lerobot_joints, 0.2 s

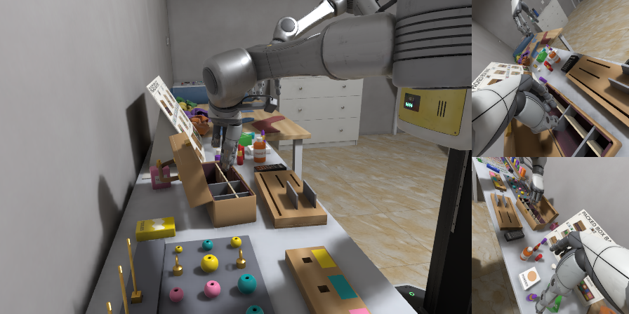R joints 30 128 -50 125 -37 29 135, 422 -392 204, 0 0 -100, 82 57 0, 104, tips 9 -10 133, 25 112 135, 7 113 135, -11 113 131. L joints 84 50 -77 105 107 -47 -38, 621 16 109, 15 -5 -99, 18 98 -2, 16, tips 16 -35 134, 25 -67 135, 7 -67 135, -11 -44 69. Torso joints 627. Base. Camera 698 730 354, -13 -94 -31, -99 15 -3
{"right_j1.pos": 30.3, "right_j2.pos": 128.4, "right_j3.pos": -49.5, "right_j4.pos": 125.0, "right_j5.pos": -36.7, "right_j6.pos": 29.2, "right_j7.pos": 135.1, "right_grip.pos": 100, "right_thumb_x.pos": 8.8, "right_thumb_y.pos": -10.0, "right_thumb_z.pos": 133.1, "right_index_x.pos": 24.9, "right_index_y.pos": 112.3, "right_index_z.pos": 134.9, "right_middle_x.pos": 6.5, "right_middle_y.pos": 112.7, "right_middle_z.pos": 135.3, "right_ring_x.pos": -11.4, "right_ring_y.pos": 113.1, "right_ring_z.pos": 131.3, "left_j1.pos": 83.9, "left_j2.pos": 49.6, "left_j3.pos": -76.9, "left_j4.pos": 105.1, "left_j5.pos": 107.0, "left_j6.pos": -47.2, "left_j7.pos": -37.7, "left_grip.pos": 16, "left_thumb_x.pos": 15.9, "left_thumb_y.pos": -34.6, "left_thumb_z.pos": 134.4, "left_index_x.pos": 25.5, "left_index_y.pos": -67.1, "left_index_z.pos": 135.4, "left_middle_x.pos": 7.1, "left_middle_y.pos": -66.7, "left_middle_z.pos": 135.2, "left_ring_x.pos": -10.6, "left_ring_y.pos": -44.3, "left_ring_z.pos": 69.1, "t1.pos": 626.5, "forward.pos": 0.0, "left.pos": 0.0, "turn_left.pos": 0.0}

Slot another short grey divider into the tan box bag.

{"right_j1.pos": 30.4, "right_j2.pos": 128.4, "right_j3.pos": -49.6, "right_j4.pos": 125.0, "right_j5.pos": -36.6, "right_j6.pos": 29.3, "right_j7.pos": 135.1, "right_grip.pos": 100, "right_thumb_x.pos": 8.8, "right_thumb_y.pos": -9.9, "right_thumb_z.pos": 133.1, "right_index_x.pos": 24.9, "right_index_y.pos": 112.2, "right_index_z.pos": 134.9, "right_middle_x.pos": 6.5, "right_middle_y.pos": 112.7, "right_middle_z.pos": 135.4, "right_ring_x.pos": -11.4, "right_ring_y.pos": 113.0, "right_ring_z.pos": 131.4, "left_j1.pos": 83.2, "left_j2.pos": 49.4, "left_j3.pos": -72.4, "left_j4.pos": 104.3, "left_j5.pos": 115.5, "left_j6.pos": -56.4, "left_j7.pos": -50.6, "left_grip.pos": 16, "left_thumb_x.pos": 15.5, "left_thumb_y.pos": -34.4, "left_thumb_z.pos": 134.4, "left_index_x.pos": 25.0, "left_index_y.pos": -67.3, "left_index_z.pos": 135.4, "left_middle_x.pos": 7.0, "left_middle_y.pos": -66.8, "left_middle_z.pos": 135.1, "left_ring_x.pos": -10.6, "left_ring_y.pos": -43.7, "left_ring_z.pos": 70.3, "t1.pos": 626.1, "forward.pos": 0.0, "left.pos": 0.0, "turn_left.pos": 0.0}
